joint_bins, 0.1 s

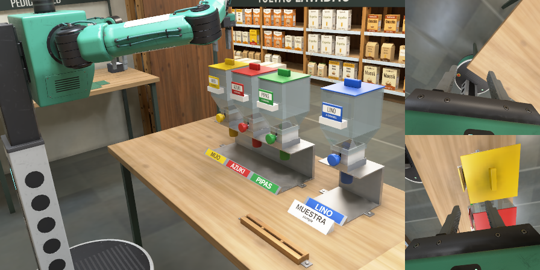R joints 96 41 -81 90 94 -103 141, 634 -232 477, 0 -1 -100, 100 0 0, 49. L joints 73 77 -70 130 89 -95 -101, 424 360 361, 0 1 -100, 46 -89 0, 60. Torso joints 742. Base. Camera -245 -1495 710, 48 80 -36, 84 -54 -8

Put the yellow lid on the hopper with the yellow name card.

127 138 130 143 130 128 133 182 128 128 128 128 128 128 128 138 128 128 128 128
